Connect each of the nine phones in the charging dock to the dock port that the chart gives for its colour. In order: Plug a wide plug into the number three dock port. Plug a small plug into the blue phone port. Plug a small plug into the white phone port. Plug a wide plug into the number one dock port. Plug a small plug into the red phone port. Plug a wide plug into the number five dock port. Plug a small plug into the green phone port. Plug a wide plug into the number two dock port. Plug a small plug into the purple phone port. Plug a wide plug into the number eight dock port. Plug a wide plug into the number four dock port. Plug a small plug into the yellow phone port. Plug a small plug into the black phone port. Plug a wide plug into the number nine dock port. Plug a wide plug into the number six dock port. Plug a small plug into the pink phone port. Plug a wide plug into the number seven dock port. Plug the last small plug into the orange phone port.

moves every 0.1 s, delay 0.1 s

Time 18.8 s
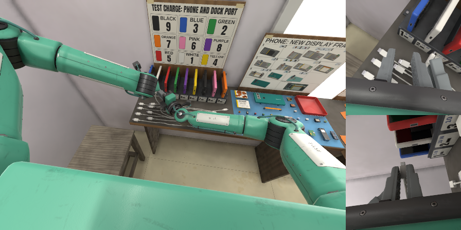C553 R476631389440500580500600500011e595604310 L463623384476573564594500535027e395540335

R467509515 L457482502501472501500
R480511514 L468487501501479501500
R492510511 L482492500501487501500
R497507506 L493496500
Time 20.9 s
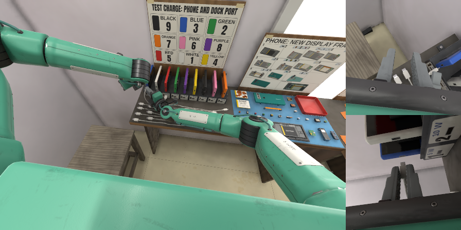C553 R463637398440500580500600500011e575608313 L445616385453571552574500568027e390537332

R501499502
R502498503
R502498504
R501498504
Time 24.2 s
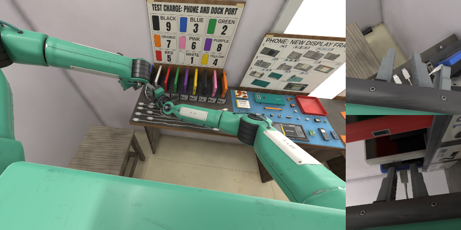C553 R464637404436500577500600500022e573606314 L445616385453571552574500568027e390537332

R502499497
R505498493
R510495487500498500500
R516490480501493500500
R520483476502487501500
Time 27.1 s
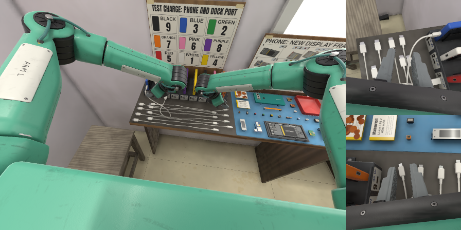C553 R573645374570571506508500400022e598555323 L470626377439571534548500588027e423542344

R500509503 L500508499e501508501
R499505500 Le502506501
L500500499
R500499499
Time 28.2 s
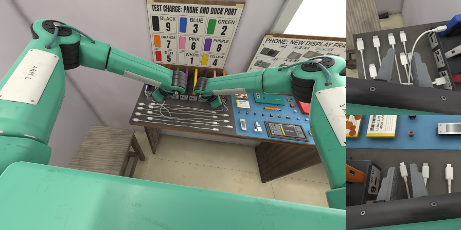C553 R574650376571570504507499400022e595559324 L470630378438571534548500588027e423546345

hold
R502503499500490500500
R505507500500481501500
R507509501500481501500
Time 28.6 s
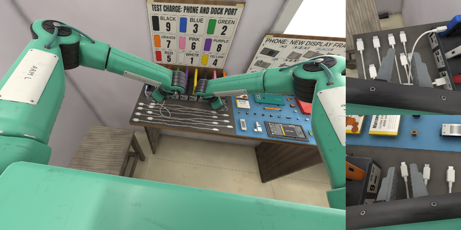C553 R575651376570570511517499401022e596558324 L470630378438571534548500588027e424546345

R505510500501485501500e513507495
R503509500501492500500e509513496 L500499500
R501507499500497500500e505514497
R500503500
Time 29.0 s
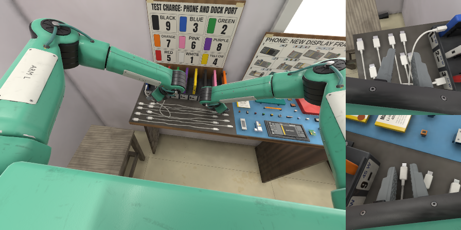C553 R576655377566571524534500406022e602559322 L470630378438571534548500588027e423546345

hold
R499499499
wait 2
R500499499500500500478
hold
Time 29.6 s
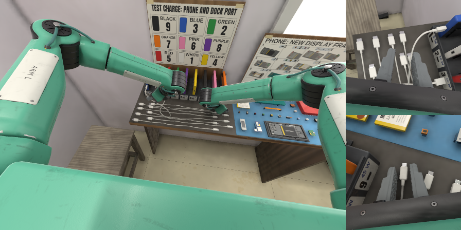C553 R576656377566571524535500406022e602561321 L470630378438571534548500588027e423546345

hold
hold
R501498499
R502496499
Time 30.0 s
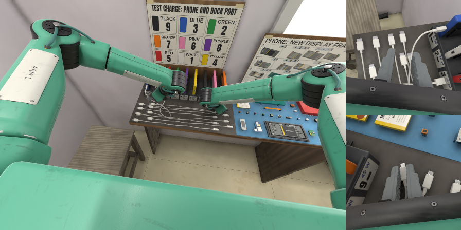C553 R576656376566571524535499406011e602561321 L470630378438571534548500588027e423546345

R506491498 L501499498
R512487496 L503499498
R520483493 L511500497
R527481490 L523500495
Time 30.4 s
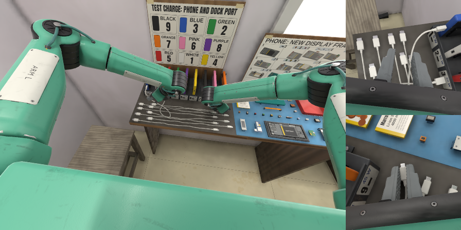C553 R579653376566571524535500406011e606559320 L471630378439571534548500588027e424546345

R532479488 L536501493
R535478486 L546502492
R536477485 L551502492500500500500
R536476485e536495473 L551503492
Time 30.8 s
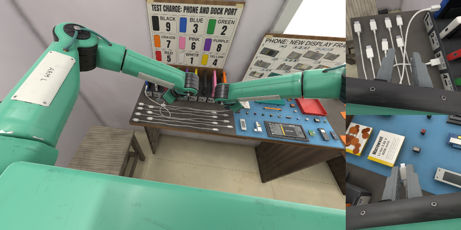C553 R592644371566571524535500406011e618551313 L485631375438571534548500588027e437549346

R535475485e535497471 L547508495
R535475484 L543515498
R530476486 L536521502
R524480488 L529526505
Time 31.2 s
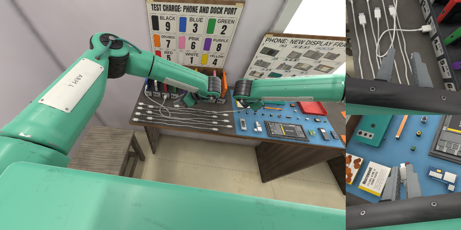C553 R608634365566571524535500406011e633546300 L506635374438571533548500588027e456555345

R516485492 L521527507
R508492496 L514525507
R503496498 L507519506
L502512504
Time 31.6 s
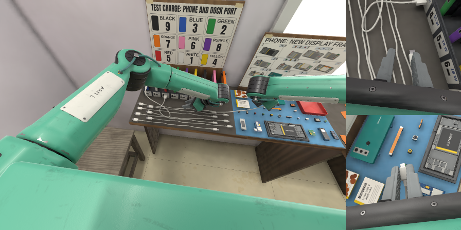C553 R616628362566571524535500406011e639543293 L517646377438571533548500588027e469565341

L499505502
hold
hold
hold
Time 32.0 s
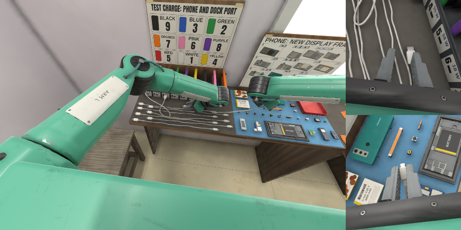C553 R616627362566571524535499406011e639542293 L518650378438571534548500588027e471567340

hold
R498499499
L498499500
hold
R498498499
hold
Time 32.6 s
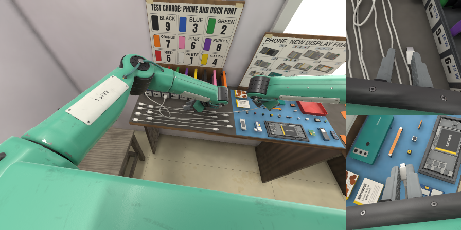C553 R616628362566571524535499406011e639542293 L517650378438571534548500588027e471567340

hold
L499503505
L499506511
R499499500 L500509512500499500500
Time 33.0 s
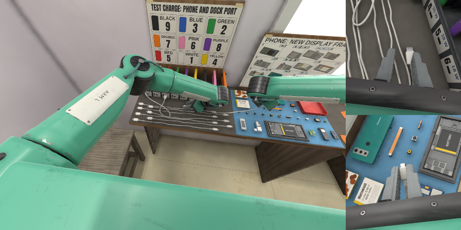C553 R616627362566571524535500406011e639542293 L517650379438571534548500588027e471568340

L500510509
R499499499 L499509504
L499506500
L499503499
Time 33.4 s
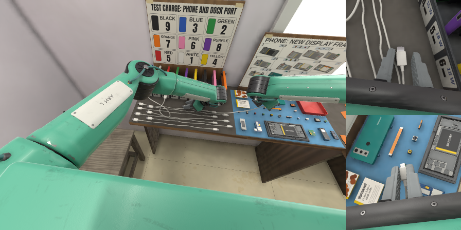C553 R616627362566571524535499406011e639542293 L518655383438571533547500588027e473571339

hold
hold
L499502499500500500473
hold
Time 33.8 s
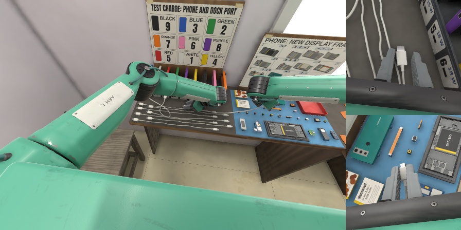C553 R616627362566571524535500406011e639543293 L518655384438571533547500588027e474572339

hold
hold
hold
R499496499 L500499499
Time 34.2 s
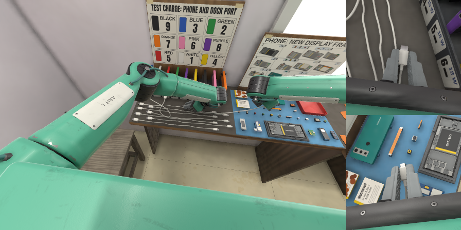C553 R616627362566571524535500406011e639543293 L518655384437570533547501588015e474572339

R498492498 L500495498
R497488497 L500490496
R496485496 L500485495
R496486496 L500486496
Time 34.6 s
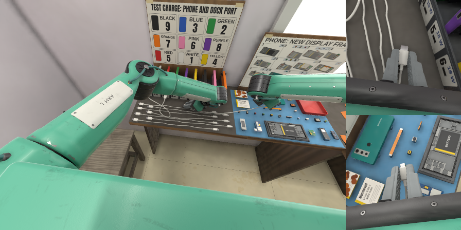C553 R615625361566571524535499406011e639541292 L518653383438571533547500588015e473570339

R498490496 L500489497
R499495498
hold
hold
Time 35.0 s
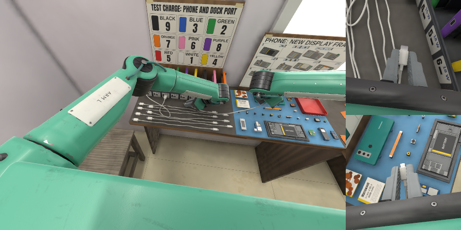C553 R615621360566571524535500406011e640540291 L519649382438571533547500588015e473568340

R492498499500498503500 L499495498
R484498498499494508500 L499491496500501499500
R471498499496488516500 L496484493500504499500
R458499500495483524500 L492479489500508500500
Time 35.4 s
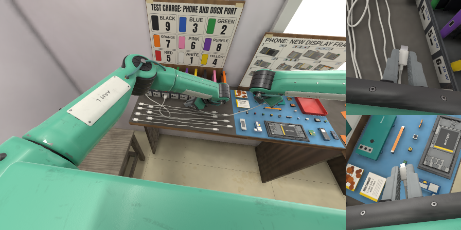C553 R611621360561575526538501408011e641539290 L519648381438571534548500588015e472566340

R450499502495479530500e513502482 L486477486500512500500
R446499503495476533500 L480476483500516500500
R443498503496474532500 L474477483500517500500
R444499502499473529500 L471480486500517500500
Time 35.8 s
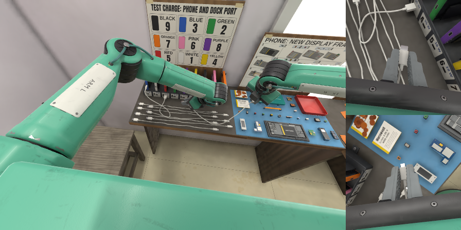C553 R591621361516594531561515422011e646540283 L513638376446571544563500578015e461556344

R443500504502473528500 L465484493500518500500
R444500505504473527500 L460488500500518501500
R444501507506474526500 L455491504500518501500
R445502509507477524500e491532515 L453493506500518500500
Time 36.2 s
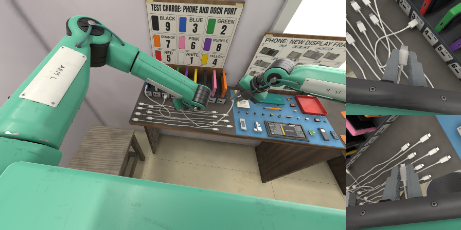C553 R567621363465590527575544451011e648549281 L499631373459571558582500558015e441544346

R445504511508481524500e487537518 L452494507500519500500
R445505513509485524500 L453494506500519500500
R446506513510490524500 L454494506500518500500e431494481
R446505512509496524500 L454494507500518500500e426505475
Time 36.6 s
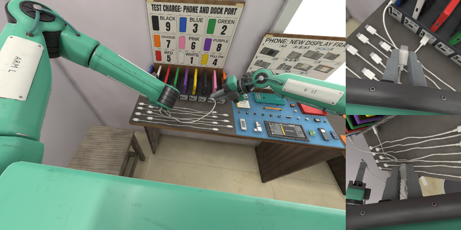C553 R544623368429567521564574479011e643565288 L479629375477571567595500532015e416535342

R445505513508503523500 L455494511500518500500e421515467
R445505513508508521500 L460495517500518500500e428524463
R446507513508514520500 L468499528500517500500e443527466
R447506513507518518500e465557500 L477503537501515500500e467517477
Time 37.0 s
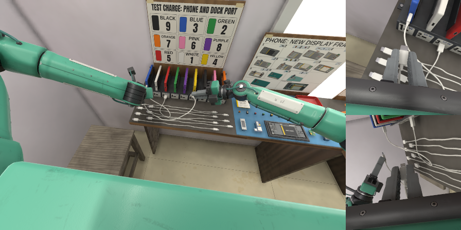C553 R521624374412537529536593489011e634587292 L461627380496572570600500505015e383541328

R448507512506522516500 L486512534501512500500e486513490
R449504512507524514500 L494520527500508500500e497518499
R451502511508524510500e477498521 L499529517500504500500e504525505
R455504510507524507500e450501534 L500535510
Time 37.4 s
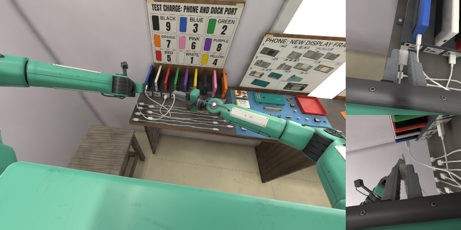C553 R499627380419512558509599492011e619601298 L453632395509572569599500487015e374549322

R465505507505520505500e454505525 L504534505
R477502503504513503500e466509512 L509528503
R489501500502507501500e482509503 L513520501
L516513499
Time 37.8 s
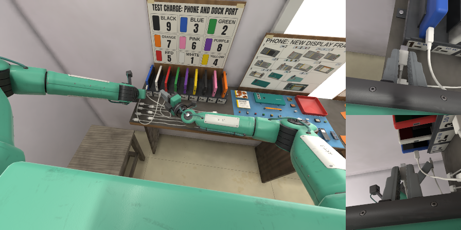C553 R484629383438501579501600499011e602604307 L455647398510572569599500486015e379558325

L514508498
L510504499
L505502499
L502500499
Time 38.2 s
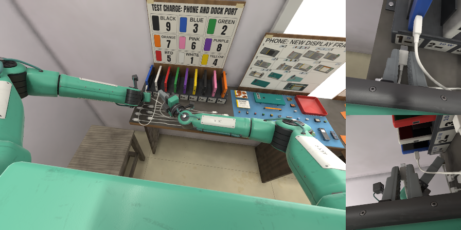C553 R483629384440501580501600500011e600605308 L460652398510571569599500486015e383562329

hold
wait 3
R502498499 L502498499
R503498499
hold
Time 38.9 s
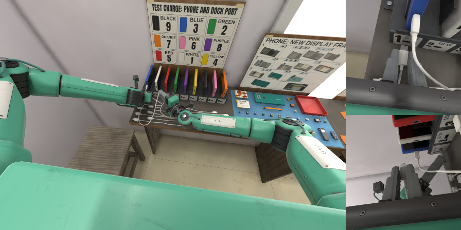C553 R483629384440501580501600500011e600605308 L461652398510571569599500486015e384562329

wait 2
L501499499
L502499499
hold
L502498501
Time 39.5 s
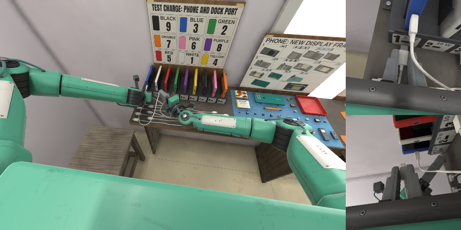C553 R483629384440501580501600500011e601605308 L461652398510571569599500486015e384562329

L501498504
L501499504
L502499504
L502499504
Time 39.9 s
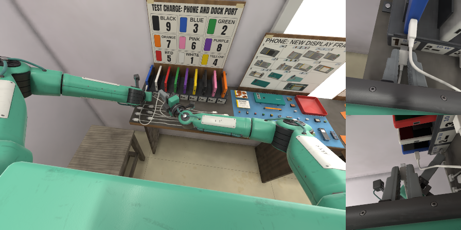C553 R483629384440501580501600500011e601605308 L462652400510571569599500486015e385562330

L501498504
L501498506
L501498508
L500498509
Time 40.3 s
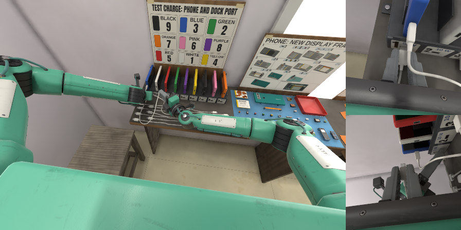C553 R483629384440501580501600500011e601605308 L462652401510572569599500486015e386562331

L500498510
L500498512
L500497511
L499497513
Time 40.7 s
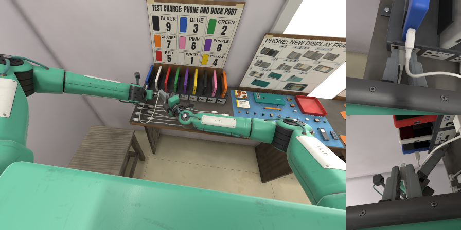C553 R483629384440501580501600500011e601605308 L462652403510573568599500485015e386561331

L499497515
L499497517
L498497518
L500500500500500500500
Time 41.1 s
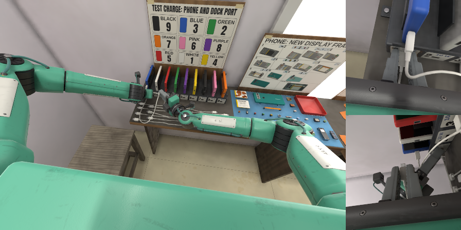C553 R483629384440500580501600500011e600605309 L462652404510573567599499485015e387561332

hold
hold
L501500501
hold
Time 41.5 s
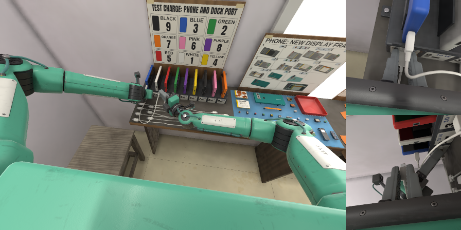C553 R483629384440501580501600500011e601605308 L462652403510574567599499486015e386561331

hold
L501499499
hold
hold
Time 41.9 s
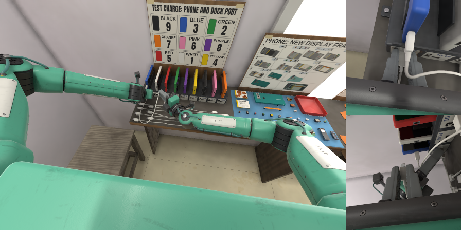C553 R483629384440501580501600500011e601605308 L462652403510573567599499486015e386561331

hold
L501499499500500500513
hold
L500500500
hold
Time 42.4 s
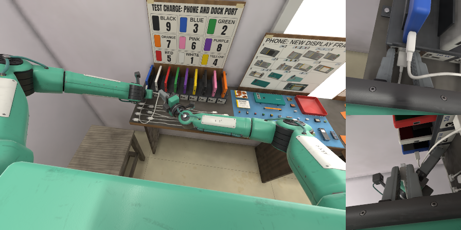C553 R483629384440501580501600500011e601605308 L462652403510573567599499486028e386561331

L500499499
L500495496
L499489491
L498478481
L496467472
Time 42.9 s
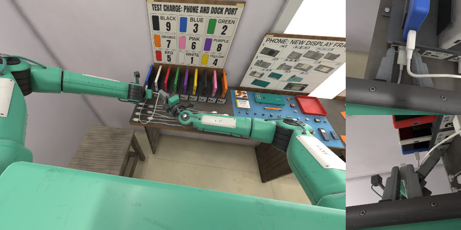C553 R483629384440501580501600500011e601605307 L461650401510574567599499486028e385560330

L495460469500497500500
L496459470500492500500
L498463477501484501500e503484502
L499471485501476501500
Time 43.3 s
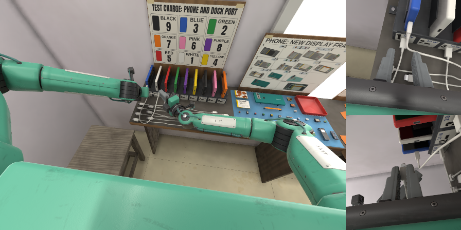C553 R483629384440501580501600500011e601605308 L460634389507573568600499491028e377553325

L501476491501469501500
L501478493501466501500
L500479494501465501500
L500480495501466501500
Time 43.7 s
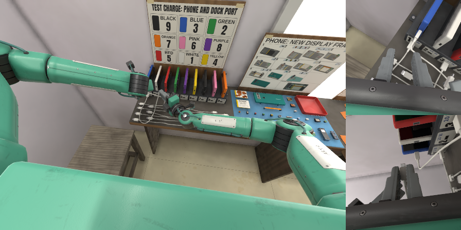C553 R483629384440501580501600500011e601605308 L459623385477572565594500533028e387550331

L500483495501471501500
L501487496501478501500
R499500501 L500492497500487500500
R496501504 L500496498500494500500
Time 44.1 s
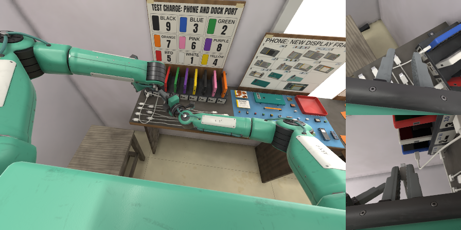C553 R483629384440501580501600500011e600605308 L459616383451571551572500570028e399550338

R491504512 L500498499
R487509520
R487513523
R489514521
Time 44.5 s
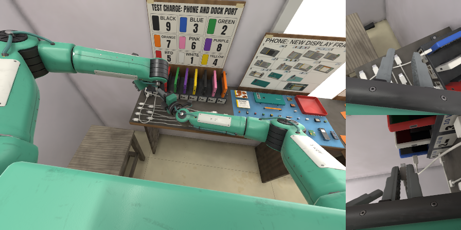C553 R479631389440500580500600500011e595606309 L459615383448571548568500573028e400550338

R493512515
R496508508
R499503503
hold
